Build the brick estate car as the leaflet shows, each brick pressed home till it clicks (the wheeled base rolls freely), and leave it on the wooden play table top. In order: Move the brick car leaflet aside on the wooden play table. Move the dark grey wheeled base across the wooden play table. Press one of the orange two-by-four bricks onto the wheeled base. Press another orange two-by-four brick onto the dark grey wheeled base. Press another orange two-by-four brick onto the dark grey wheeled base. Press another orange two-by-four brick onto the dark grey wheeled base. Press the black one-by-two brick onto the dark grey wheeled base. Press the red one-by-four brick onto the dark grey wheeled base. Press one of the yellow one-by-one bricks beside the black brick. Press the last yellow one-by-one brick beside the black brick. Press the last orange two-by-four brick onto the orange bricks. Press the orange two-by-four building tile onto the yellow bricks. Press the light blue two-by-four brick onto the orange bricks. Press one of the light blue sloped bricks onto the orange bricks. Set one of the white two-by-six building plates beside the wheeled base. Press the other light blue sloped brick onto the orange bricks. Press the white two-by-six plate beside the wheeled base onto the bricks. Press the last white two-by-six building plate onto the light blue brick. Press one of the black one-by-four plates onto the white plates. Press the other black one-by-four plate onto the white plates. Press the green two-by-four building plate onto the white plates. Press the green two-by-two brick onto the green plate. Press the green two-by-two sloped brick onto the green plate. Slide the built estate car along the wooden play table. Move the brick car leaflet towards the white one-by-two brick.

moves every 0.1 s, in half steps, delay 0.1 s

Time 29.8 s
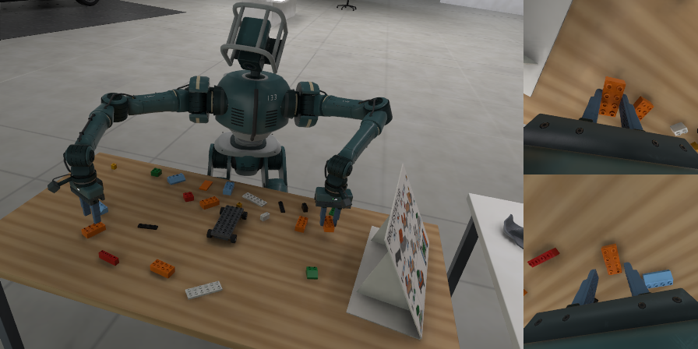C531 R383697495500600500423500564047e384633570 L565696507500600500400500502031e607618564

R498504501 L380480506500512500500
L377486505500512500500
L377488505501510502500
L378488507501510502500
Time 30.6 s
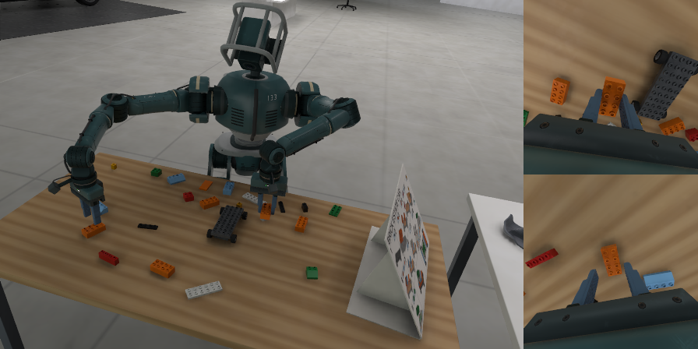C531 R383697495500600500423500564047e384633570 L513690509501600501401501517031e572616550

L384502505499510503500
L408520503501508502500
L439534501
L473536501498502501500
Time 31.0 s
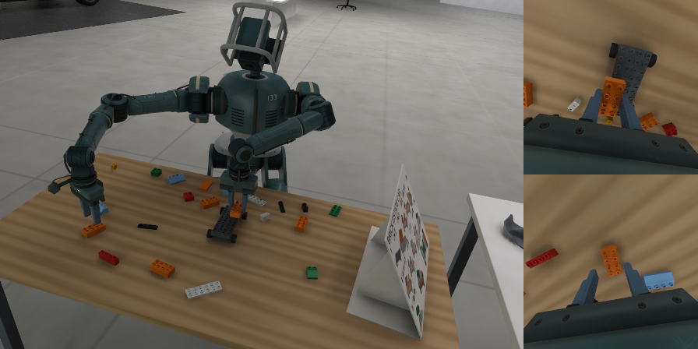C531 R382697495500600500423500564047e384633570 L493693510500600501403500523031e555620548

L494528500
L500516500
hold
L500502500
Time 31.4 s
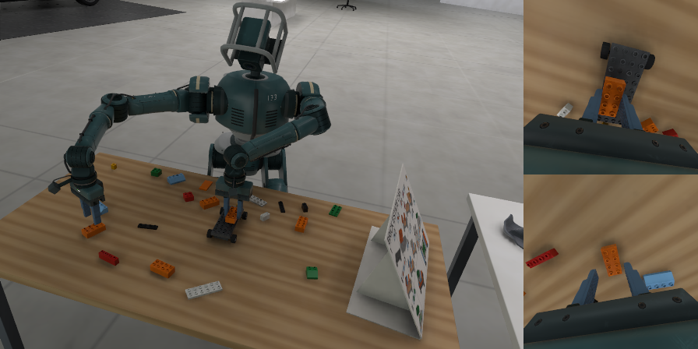C531 R383697495500600500423500564047e384633570 L492697510500600500403500523031e554622547

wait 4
L501504496
L502508493
L501510496
L502510499
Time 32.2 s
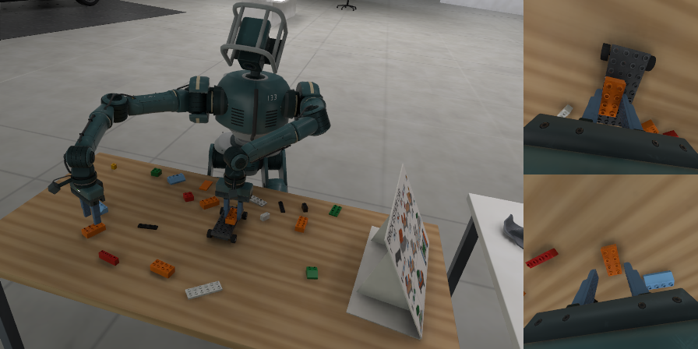C531 R383697495500600500423500564047e384633570 L492699509500600500403500523031e554624547

L501514502499502498500
L501518502
L503526503501502497500
L503534503504502499500
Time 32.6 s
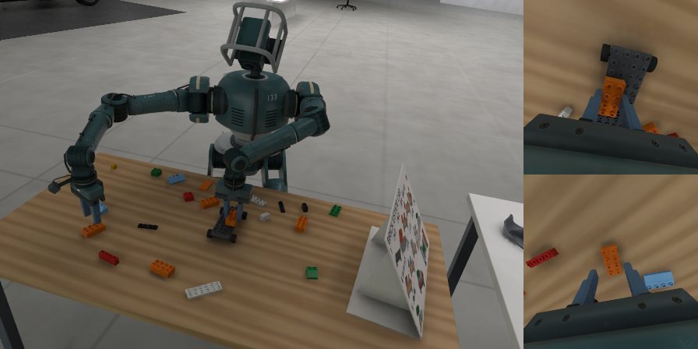C531 R383697496500600500423500564047e384633570 L492699509501600499403501523031e553624547

L503532503
hold
hold
hold
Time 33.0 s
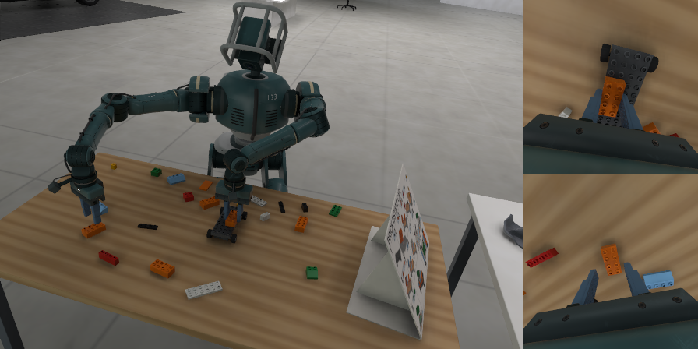C531 R383697496500600500423500564047e384633570 L492700509500600500403500524031e553625547

L501516502502500499500
L500502500500500500510
L500500500
hold
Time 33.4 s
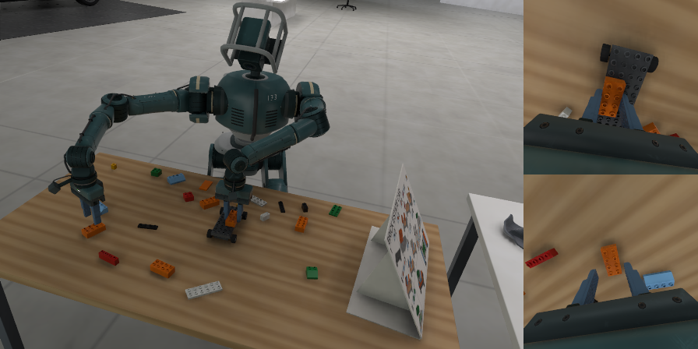C531 R383697495500600500423500564047e384633570 L492700509500600500403500524040e553624547

hold
R500500500500500500532 L500498500
R500500500500494500500 L500488500
R500500500500484500500 L504474501500498500500
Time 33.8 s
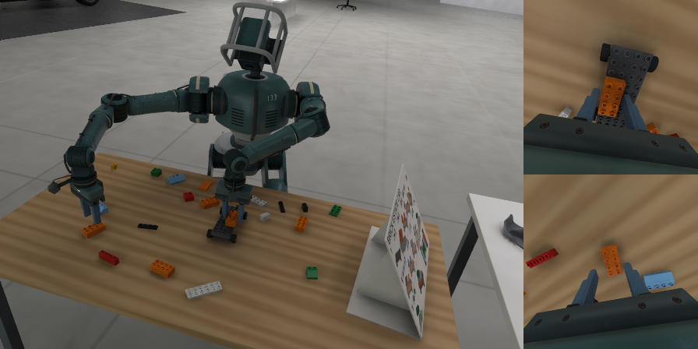C531 R383697495500600500423500564051e384633570 L492700509500600500403500524041e554624547

R500498500500470500500 L518458503500488500500
R500496500500456500500 L537446504500474500538
R500494500500440500500 L568448509500450500500
R500492500498428501500 L597458512500430500500
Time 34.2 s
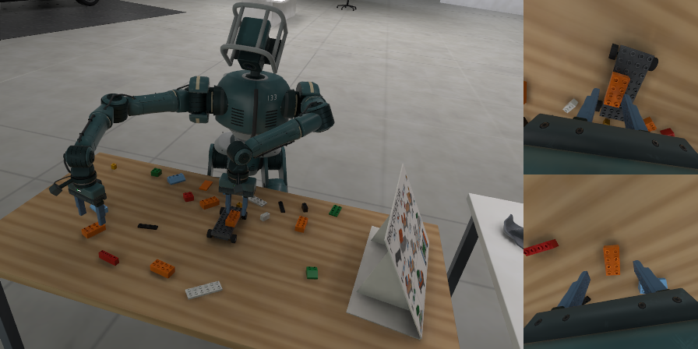C531 R383696495500600500409500542079e384633570 L498690510500600499401500510045e562616549

R500492500497422499500e499494503 L613476515502420499500e597452526
R500492500497422499500 L615492516502416499500
R500492500498422501500 L615502516500416500500
R500492500498420501500 L617508516500416500500
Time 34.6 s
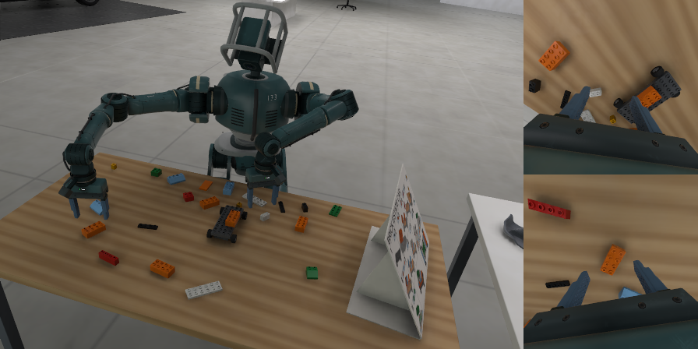C531 R383695495500600500401500487079e384633571 L521686513500600499412500453079e583608555

R500492500498420501500 L617512516502416499500
R500494500500422500500 L613520515502418499500
R500502500500434500500e501496497 L590530512502434499500e565512531
R500510500500452500500 L564538508500454500500e548526518
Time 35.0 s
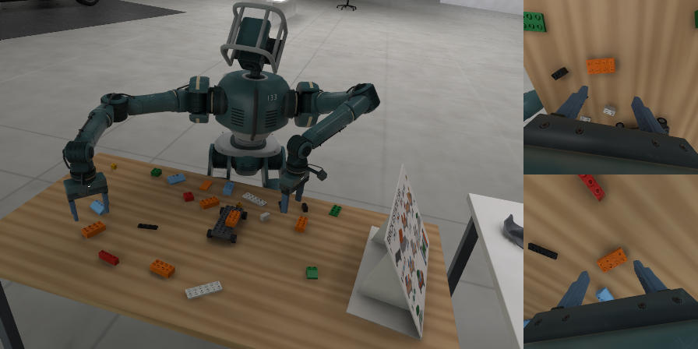C531 R383693495500600500424500435079e384633570 L545689517500600500454500411079e599607563

R500516500500474500500 L533538504500476500500
R500520500 L509530503
R500516500 L500516500
R500510500 L500508500
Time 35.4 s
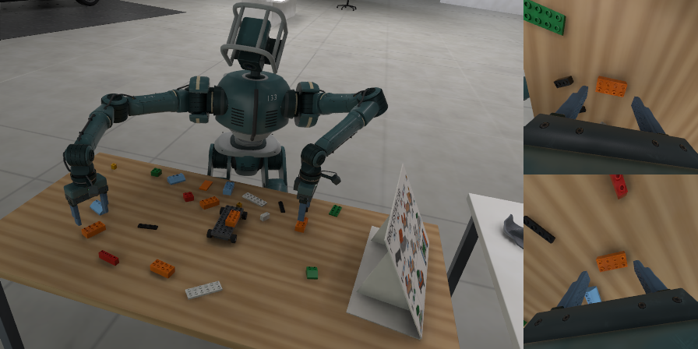C531 R383697495500600501436501423079e384634570 L551696518500600500468500405079e602611563

hold
hold
hold
R498516501
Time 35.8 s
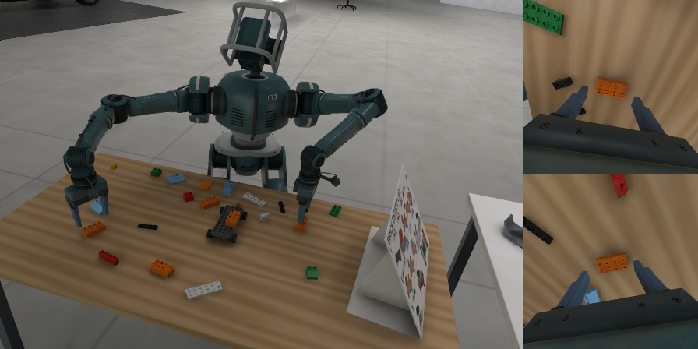C531 R383697495500600501436501423079e384634570 L551697518500600500468500405079e602611563

R496536499499498503500
R496548499
R498546501
R498534501
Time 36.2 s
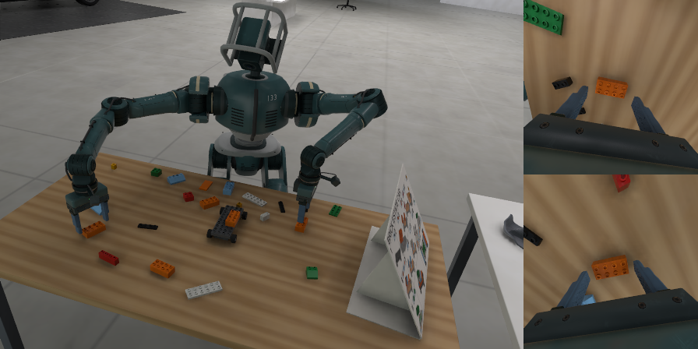C531 R382706496499600500436500423079e384637570 L551697518500600500467500405079e602611563

R500520500500500500460
R500508500500500500460
R500502500500500500460
R500500500500500500460
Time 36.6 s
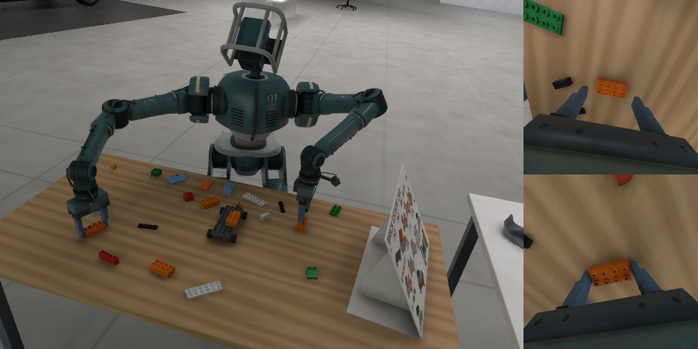C531 R382709496499600500437500423063e384638569 L551697518500600500467500405079e602611563

R500500500500500500490
R500500500500500500490
R500500500500500500490
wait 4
R500488500
R503476501
R518458504500498500500
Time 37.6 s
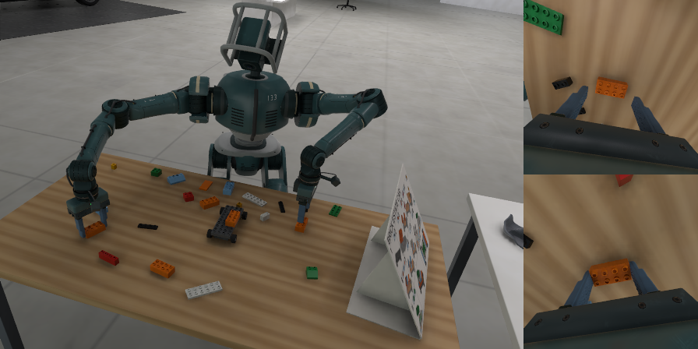C531 R382707496499600500436500423063e384637570 L551697518500600500467500405079e602611563

R540448506500494500500
R573448511500490500500e494476508
R601456517502486499500e498474507
R616468518502484499500e504480499
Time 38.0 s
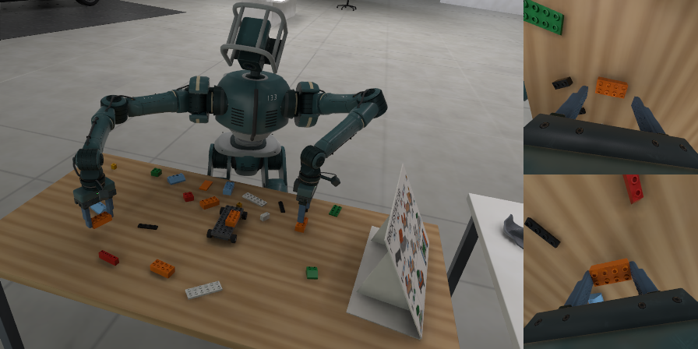C531 R393697497499600500441499420063e383633572 L551697518500600500467500405079e602611563

R620476519502484499500e511486488
R622482518500484500500
R625482520500484500500
R623482520502484499500
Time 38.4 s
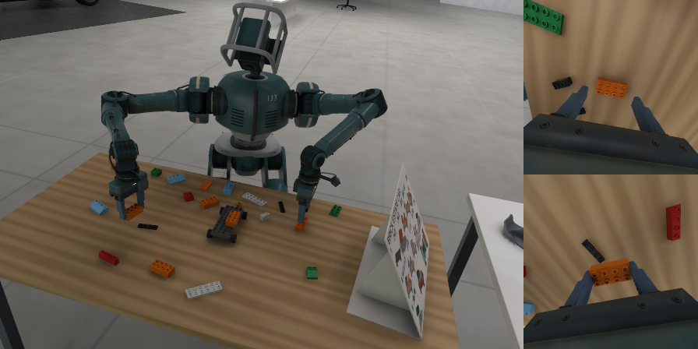C531 R419692501499600500451499413063e386630568 L551697518500600500467500405079e602611563

R622484518501484497500e534484463
R622484518499484498500
R623482520500484500500
R625482520500484500500
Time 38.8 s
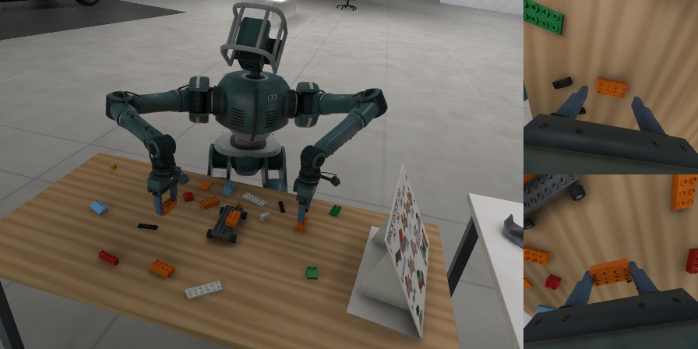C531 R445688505500600500461500408063e395627559 L551697518500600500467500405079e602611563

R624484518502484499500e566486451
R624490518501484497500e573484453
R618498518499486498500
R591516514500488500500
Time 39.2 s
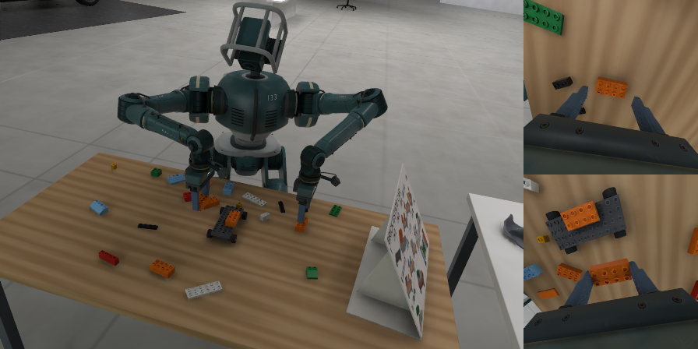C531 R472686509500600500472500404063e410625548 L551697518500600500467500405079e602611563

R562532509500492500500
R530534503
R511528501
R500516500
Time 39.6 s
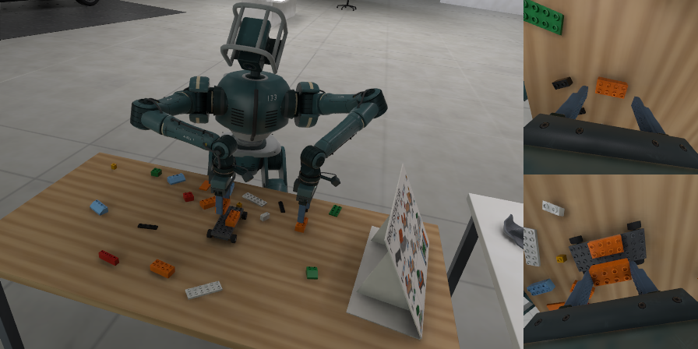C531 R483691511500600500477500403063e417628545 L551697518500600500467500405079e602611563

R498508501
hold
hold
hold
R500500500
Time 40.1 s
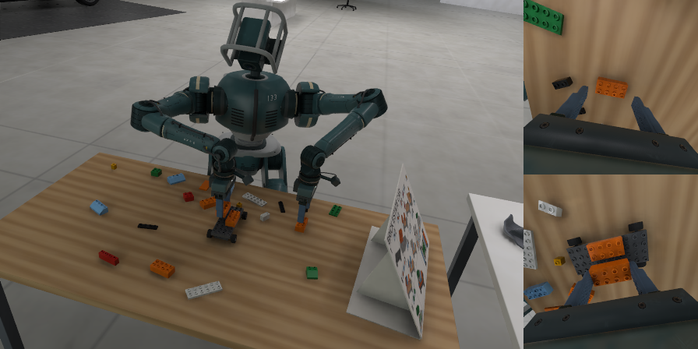C531 R483693511500600500477500403063e416628545 L551697518500600500467500405079e602611563

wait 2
R500510500
R503518501
R503520501
R500518500
R500518500
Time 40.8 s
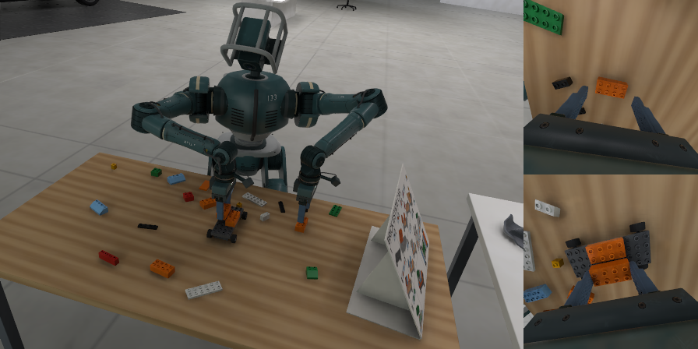C531 R484696511500600500477500403063e417630545 L551697518500600500467500405079e602611563

R502518499
R502514499
R500512500
R498514501
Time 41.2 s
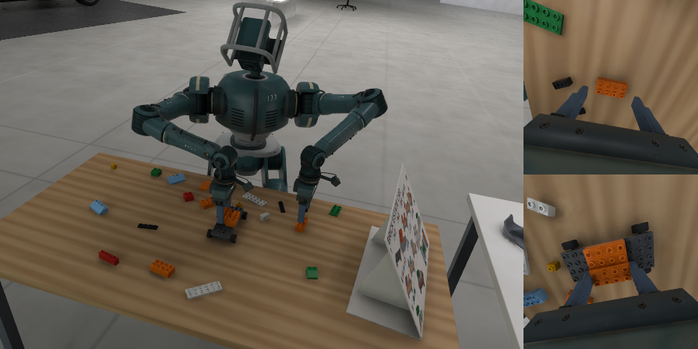C531 R484700511500600500477500403063e417632544 L551697518500600500467500405079e602611563

R498518501e500500500
R497526503501500502500
R495534504503500503500
R495534504 L499502498
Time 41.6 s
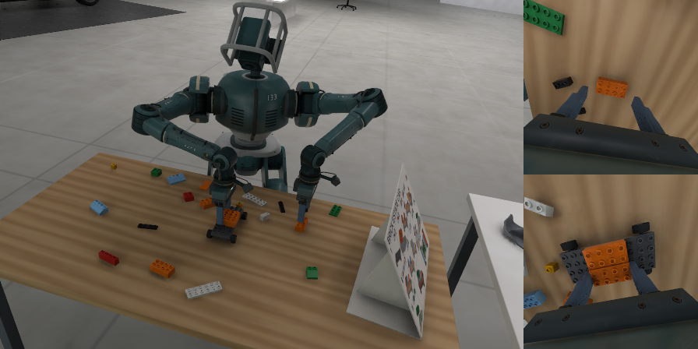C531 R484701511500600499477499403063e417631544 L551697518500600500467500405079e602611563

hold
hold
R497516503503500501500 L499518496502498499500e503518495
R500504500500500500510 L499534496e505534490
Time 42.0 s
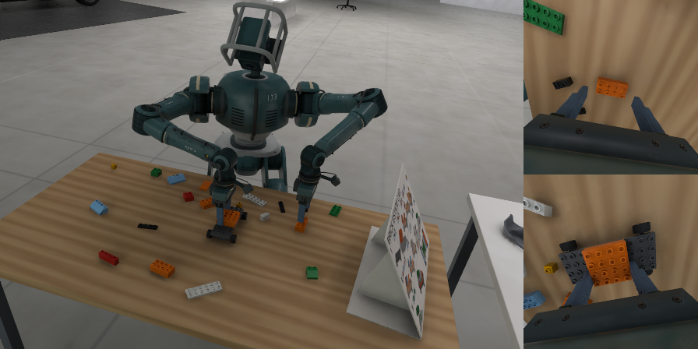C531 R484701511500600500477500403063e417631544 L551697518500600500468500405079e602612563

R499500498500500500509 L499544498e503534489
L499542498
L500532500
L500520500498500501460
